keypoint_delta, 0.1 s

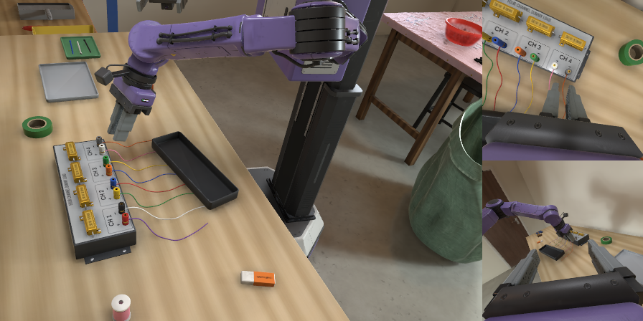R -151 405 1088, -4 7 -100, -99 15 5, 94. L -181 564 727, -28 93 -23, -62 1 78, 18. Camera 630, 10 63 77, 99 -16 0

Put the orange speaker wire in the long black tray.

R500500500 L512530508475485482475486482
